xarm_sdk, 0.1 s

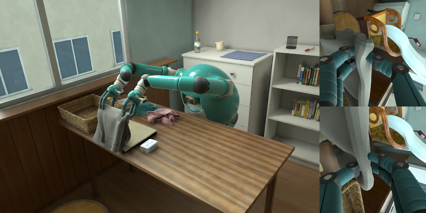R 762 -130 978, 82 9 -56, 56 7 83, 3, tips 0 -21 143, 12 -1 146, -12 0 146. L 741 53 979, 81 9 -58, 57 7 82, 2, tips 0 -5 142, 12 -26 145, -12 -22 146. Base. Camera 1383 1141 1557, -58 -71 -40, -75 65 -6
right.set_servo_cartesian([761.7, -130.2, 978.2, 124.3, 0.5, 96.7])
right.set_gripper_position(20)
right.move_thumb(0.0, -20.8, 143.4)
right.move_index(11.5, -1.0, 146.0)
right.move_middle(-11.5, -0.5, 145.8)
left.set_servo_cartesian([741.4, 52.6, 979.2, 125.1, 0.1, 96.4])
left.set_gripper_position(16)
left.move_thumb(0.0, -4.8, 141.9)
left.move_index(11.5, -26.4, 144.9)
left.move_middle(-11.5, -22.2, 146.1)
base.move(0.0, 0.0, 0.0)

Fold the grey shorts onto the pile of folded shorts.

right.set_servo_cartesian([744.7, -133.7, 965.0, 125.3, 0.6, 96.6])
right.set_gripper_position(0)
right.move_thumb(0.0, 9.1, 128.4)
right.move_index(11.5, -24.3, 130.8)
right.move_middle(-11.5, -23.4, 131.2)
left.set_servo_cartesian([724.0, 50.7, 966.0, 125.8, 0.1, 96.9])
left.set_gripper_position(0)
left.move_thumb(0.0, -29.1, 123.1)
left.move_index(11.5, -8.0, 139.1)
left.move_middle(-11.5, 5.9, 134.9)
base.move(0.0, 0.1, 0.0)
